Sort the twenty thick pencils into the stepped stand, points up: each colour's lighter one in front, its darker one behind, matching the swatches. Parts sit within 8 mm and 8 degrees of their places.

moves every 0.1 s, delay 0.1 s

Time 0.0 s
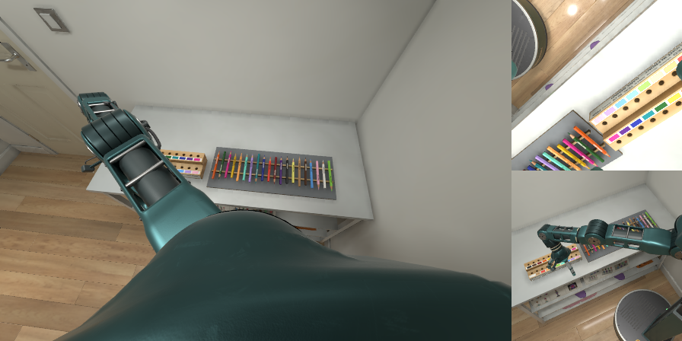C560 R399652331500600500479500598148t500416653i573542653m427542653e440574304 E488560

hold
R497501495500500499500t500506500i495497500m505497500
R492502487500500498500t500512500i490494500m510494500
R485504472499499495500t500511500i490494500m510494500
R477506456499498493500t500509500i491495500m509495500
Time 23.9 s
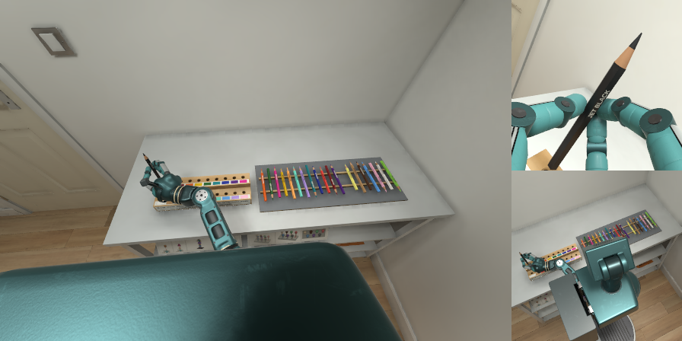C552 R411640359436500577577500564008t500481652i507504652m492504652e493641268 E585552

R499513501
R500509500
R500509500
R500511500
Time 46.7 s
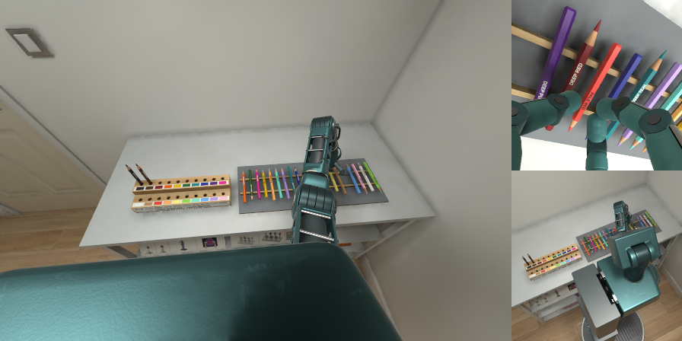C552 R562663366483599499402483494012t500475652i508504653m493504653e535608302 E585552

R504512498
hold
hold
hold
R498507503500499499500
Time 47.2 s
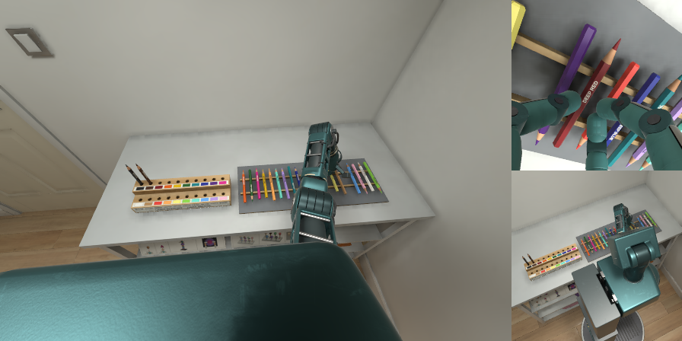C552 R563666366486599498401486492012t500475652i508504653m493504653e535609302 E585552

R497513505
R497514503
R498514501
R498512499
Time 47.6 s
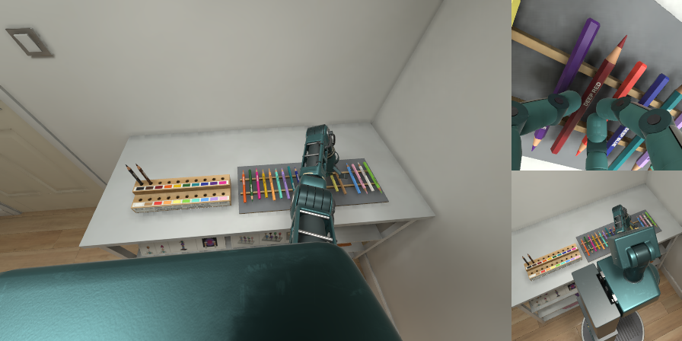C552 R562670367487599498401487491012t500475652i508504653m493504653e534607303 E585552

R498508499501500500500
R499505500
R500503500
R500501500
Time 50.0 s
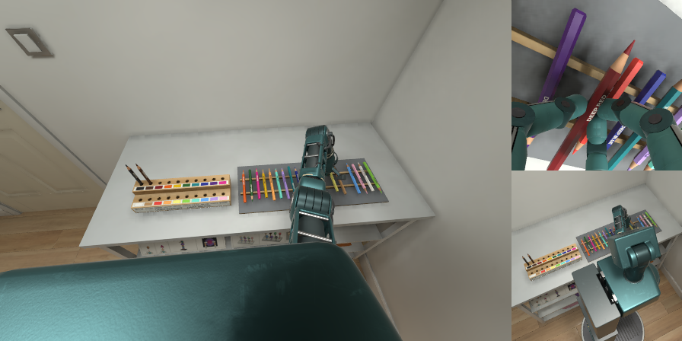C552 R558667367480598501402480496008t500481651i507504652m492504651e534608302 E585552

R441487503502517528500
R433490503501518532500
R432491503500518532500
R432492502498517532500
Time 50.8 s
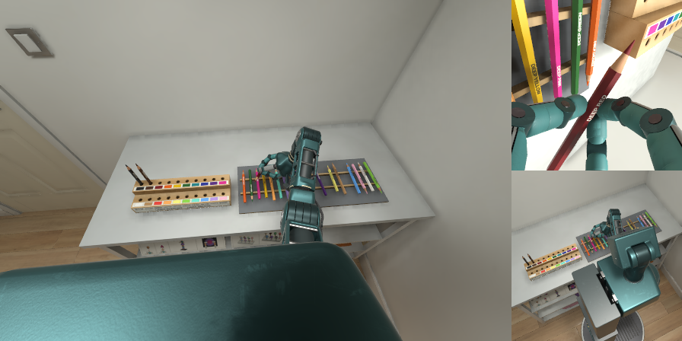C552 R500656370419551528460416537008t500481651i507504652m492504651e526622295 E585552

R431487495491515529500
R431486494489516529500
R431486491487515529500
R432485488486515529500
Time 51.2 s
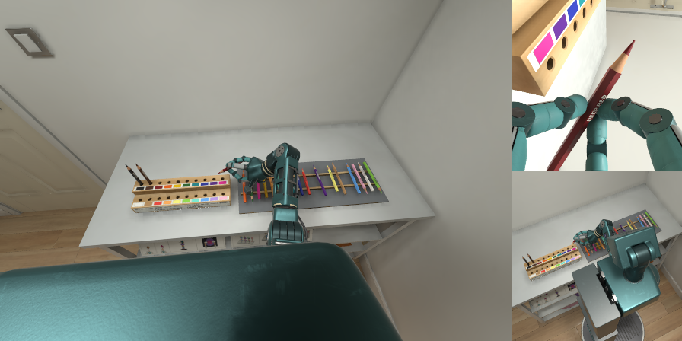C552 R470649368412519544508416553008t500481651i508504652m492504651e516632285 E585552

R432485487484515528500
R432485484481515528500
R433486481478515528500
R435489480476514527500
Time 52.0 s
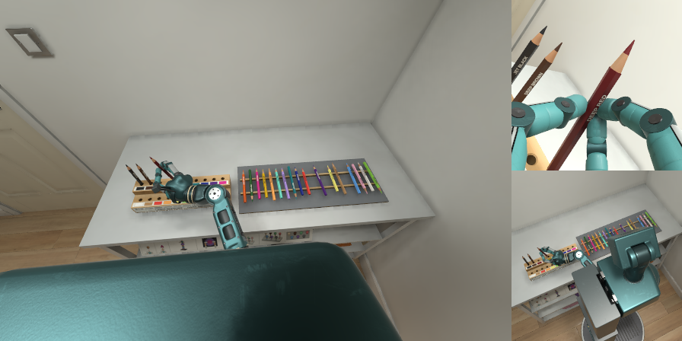C552 R415638356434498575575491565008t500481651i508504652m492504651e495643266 E585552

R482502510
R493501508
hold
hold
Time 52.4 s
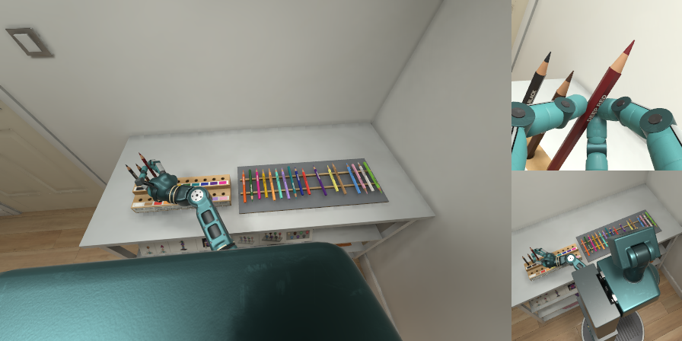C552 R408639358437500577577500563008t500481651i508504652m492504651e492640268 E585552

hold
R499509501502500502500
R498516502503500504500
R499514502502500503500
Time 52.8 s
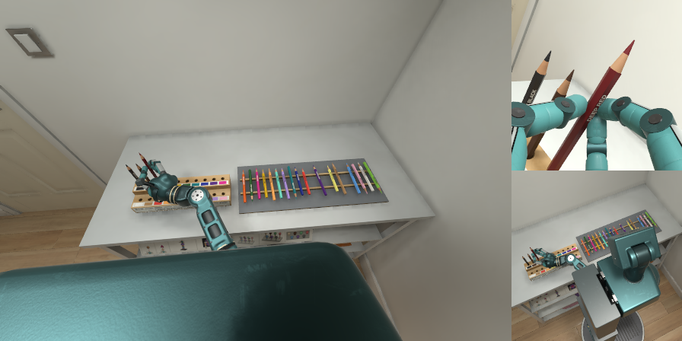C552 R407641359437497577577500563008t500481651i508504652m492504651e491640269 E585552

R500509501
R500509500
R500510500
R500512500
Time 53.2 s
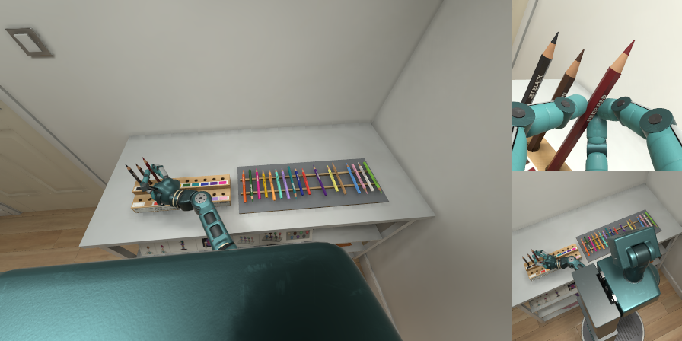C552 R407645359437495577577501563008t500481651i508504652m492504651e491639270 E585552

R500514500
R500513500
R500510499
R500506499
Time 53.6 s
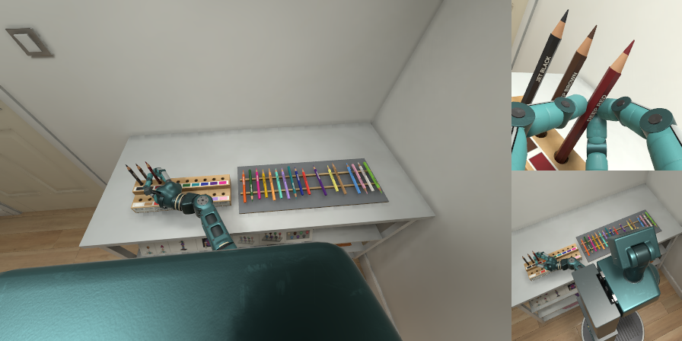C552 R407651359437495577577501563008t500481651i508504652m492504651e490638271 E585552

hold
hold
Rt500495500i499500500m501500501
Rt500491500m501499502
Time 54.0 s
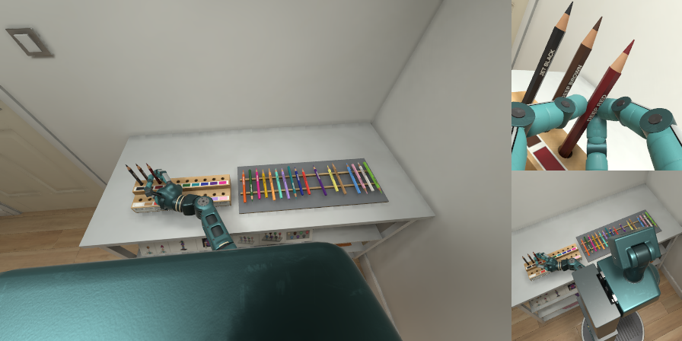C552 R407652359437495577577501563008t500480651i508504652m492504652e490638271 E585552

Rt500489500m503498502
Rt500494500m502499501
Rt500501501m501500499
hold
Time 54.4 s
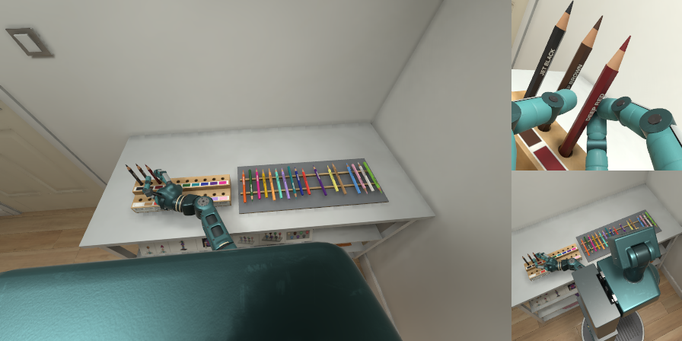C552 R407652359437495577577501563014t500472651i508504653m493504654e490638271 E585552

hold
Rm500500499
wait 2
R505500496
R510499492
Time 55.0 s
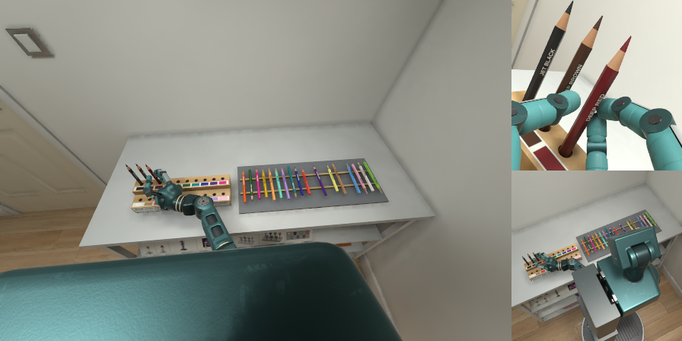C552 R407652359437495577577501563013t500474652i508504653m492504653e491639270 E585552

R516496487
R522493485498499500500
R530489497492496498500
R537487512485495496500
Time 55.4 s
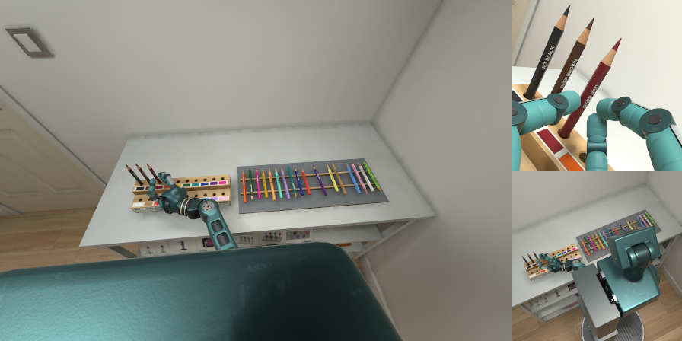C552 R416651354435498576576502565013t500474652i508504653m492504653e498644263 E585552

R543493521479496493500
R546502524475499490500
R549507524472502487500
R551510522469504485500
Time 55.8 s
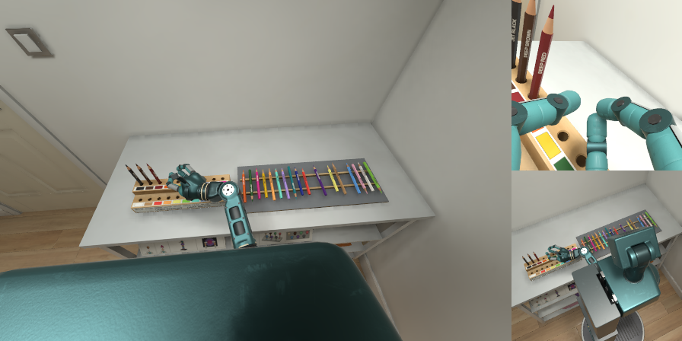C552 R435650362434530569575515565013t500474652i508504653m492504653e504641272 E585552

R553509519468506483500
R554507516468508481500
R554504512469510481500
R553503507470512480500
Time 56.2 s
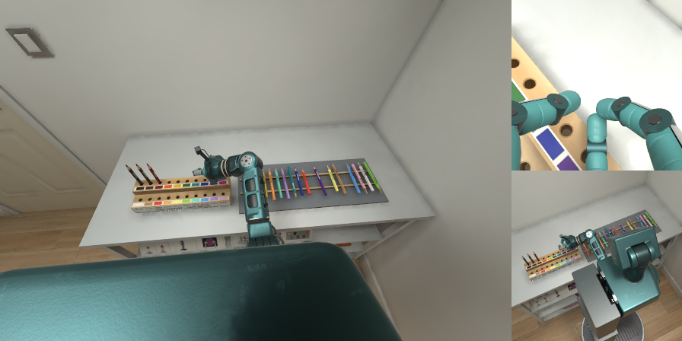C552 R459654370454574549585521548013t500474652i508504653m492505653e508630288 E585552

R550503502471514479500
R547505499472515480500
R543510495475516481500
R538514493479515482500
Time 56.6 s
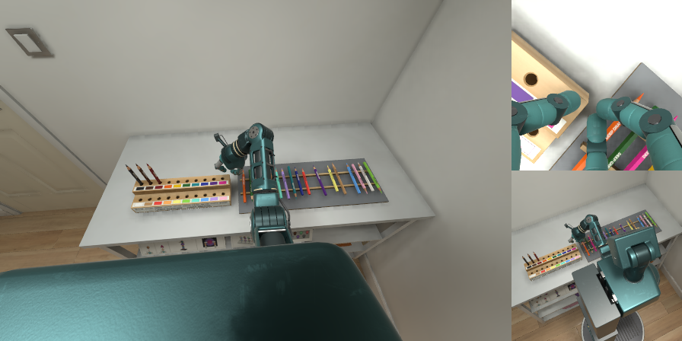C552 R479657370483596521596511525013t500474652i508504653m492505653e510619298 E585552

R523518494487509488500
R509519497495504495500
R502512499499501498500
R500504500
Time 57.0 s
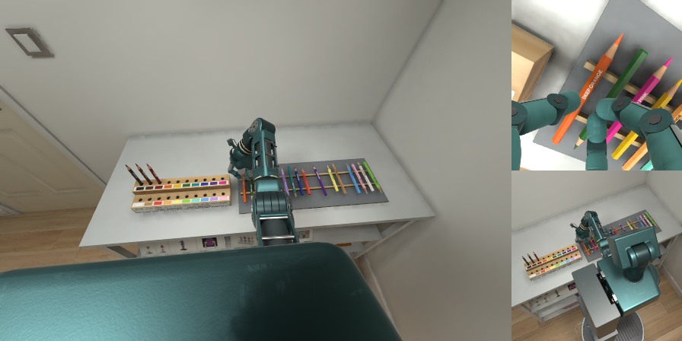C552 R491665367503600500600497509012t500474652i508504653m492505653e510613302 E585552

hold
hold
R501507499500500504500
R502514498499501508500
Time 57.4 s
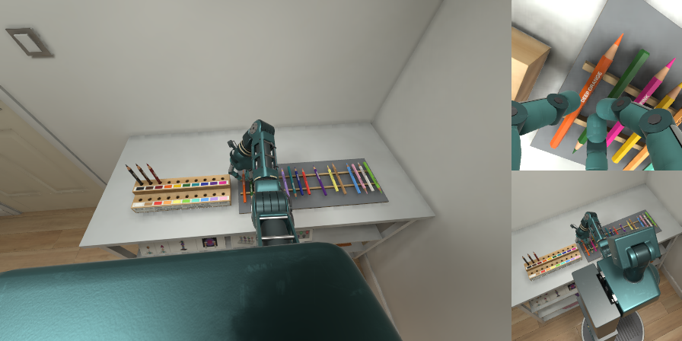C552 R491666367503600501600497509012t500474652i508504653m492504653e511613302 E585552

R502516499
R501514500500500502500
R499511500
R499508500
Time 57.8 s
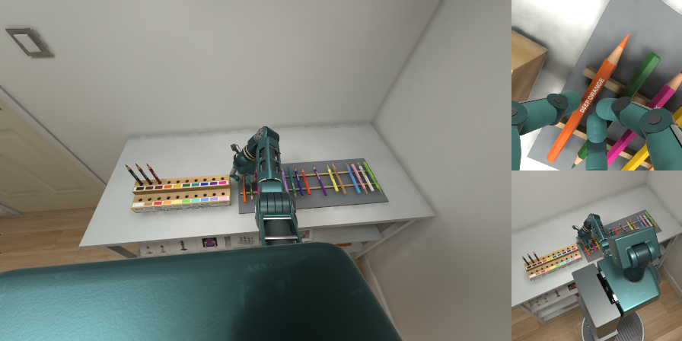C552 R492673366496600500600504508012t500474652i508504653m492505653e513613302 E585552

R500505500
R500503500
R500502500
hold
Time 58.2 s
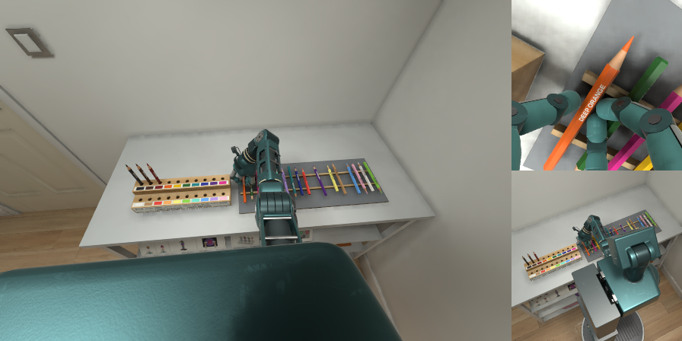C552 R492675366496600500600504508012t500474652i508504653m492504653e513613302 E585552

hold
hold
Rt500506500
hold
hold
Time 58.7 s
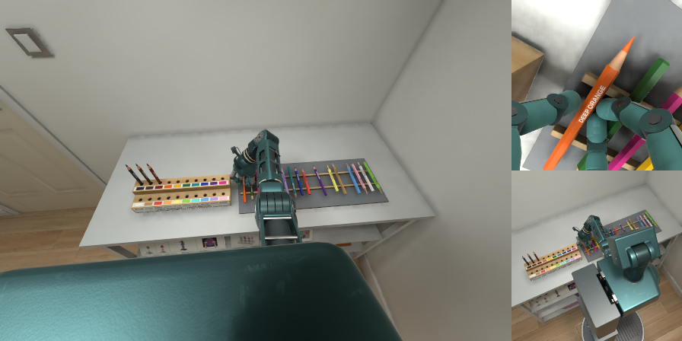C552 R491675366496600500600504508011t500477652i508504653m492505653e513613302 E585552

Rt500505500
Rt500506499m501499499
Rt500508498m502499499
Rt500509497i498499499m503498499
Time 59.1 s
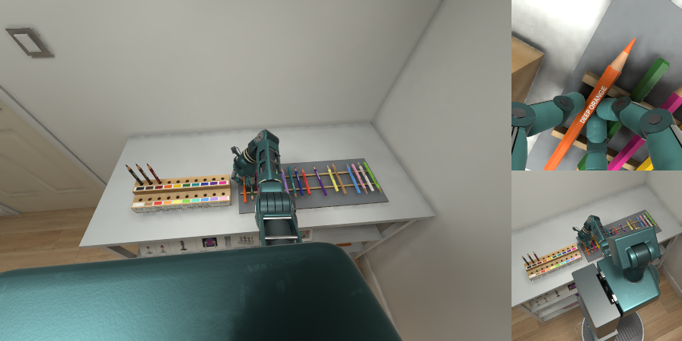C552 R491675367496600500600504508010t500479653i508504653m492505653e513613302 E585552

Rt500509496
Ri497498498m504498498
hold
hold
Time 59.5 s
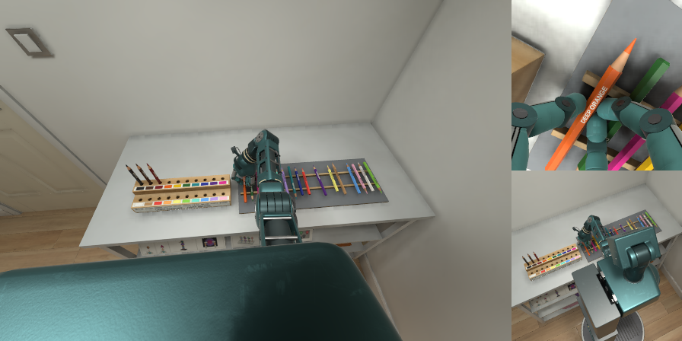C552 R491675366496600500600504508009t500480653i508504653m492504653e513613302 E585552

R501492500
R500483500501500500500
R497475503504499500500
R494471506508497501500
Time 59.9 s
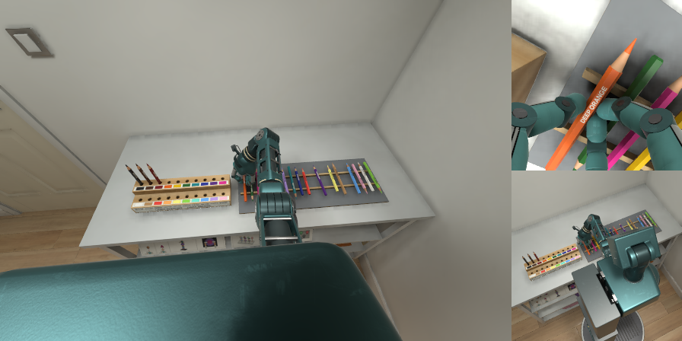C552 R491670367496600501600504509009t500480653i508504652m492504653e512615301 E585552

R489473510515495502500
R485476512521494502500
R484477510524493502500
R484476507525492501500
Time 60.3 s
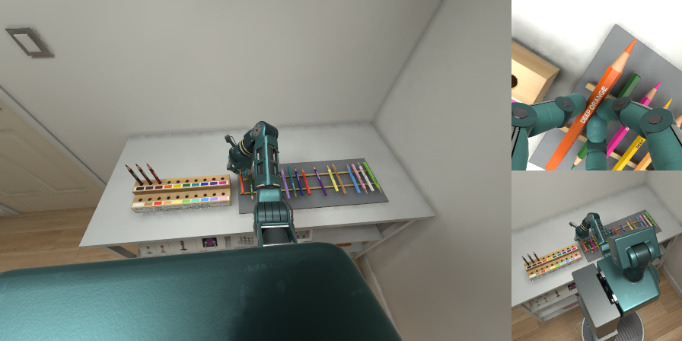C552 R486658372493596526598503517009t500480653i508504652m492504653e511622295 E585552

R483475502527491501500
R481473498528491502500
R475471493530490505500
R466471488532488507500
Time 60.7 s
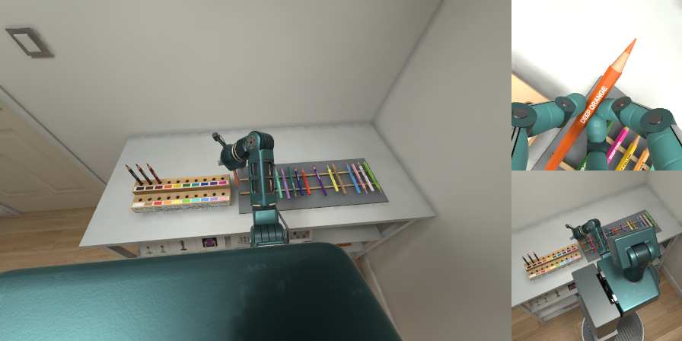C552 R478646373484577562595495530009t500480653i508504652m492504653e509634283 E585552

R455475482531486511500
R445480479528484515500
R441486479524484517500
R439492478521484518500
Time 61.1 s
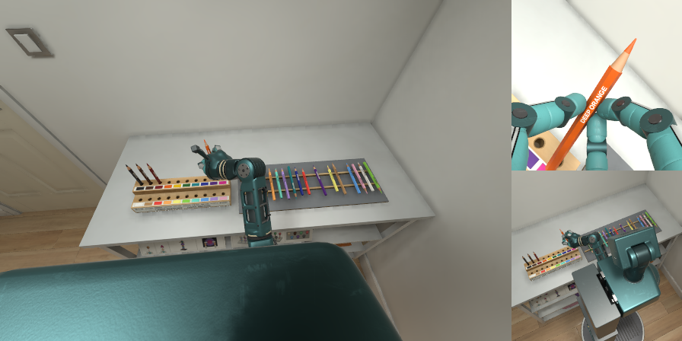C552 R456634366458539582588495548009t500480653i508504652m492504653e506643269 E585552

R439501478518487517500
R440509479515490514500
R446515486511493510500
R454518495507496506500
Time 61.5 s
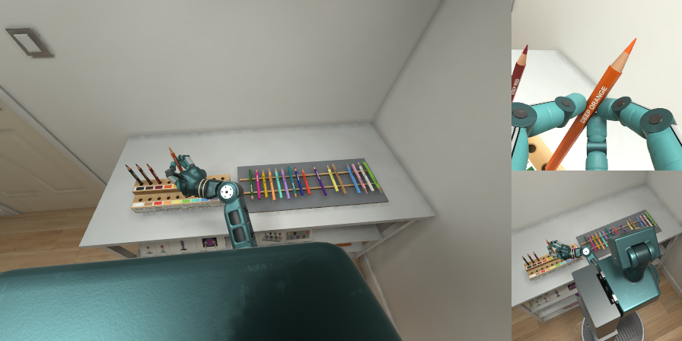C552 R432633358439509579579500561009t500480653i508504652m492504653e502645263 E585552

R469513505503498503500
R483505511
R493501509500500500500
R498500503
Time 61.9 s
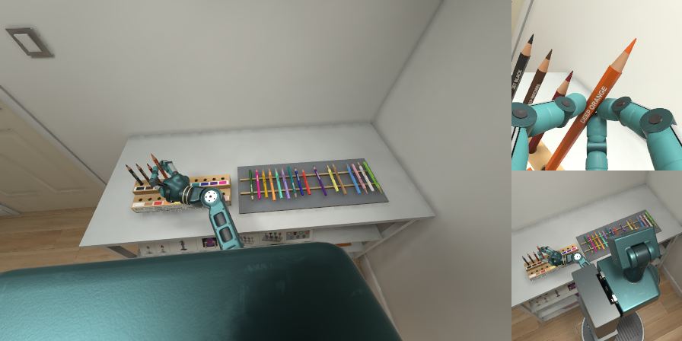C552 R417638359437500577577500563009t500480653i508504652m492504653e496642266 E585552

hold
hold
R499503501498500499500
R498507502
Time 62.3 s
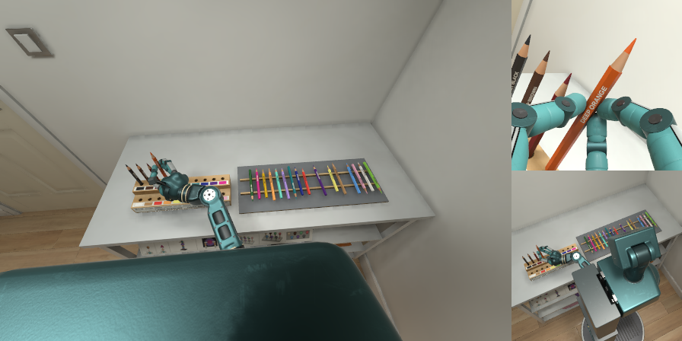C552 R417638359437500577577500563009t500480653i508504652m492504653e496642267 E585552

R499508501
R500507500499500500500
R500509499
R500511499
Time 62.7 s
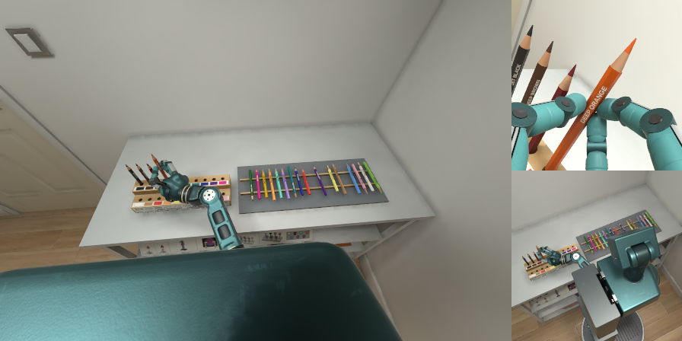C552 R416642360437502578578501563009t500480653i508504652m492504653e496642267 E585552

R500513500
R500514500
R500512500
R500510500
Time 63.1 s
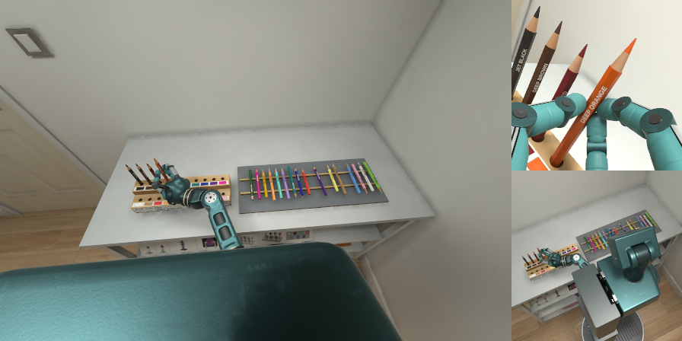C552 R416648360437502578578501563008t500480653i508504652m492504653e496642267 E585552

R500506500
hold
hold
hold
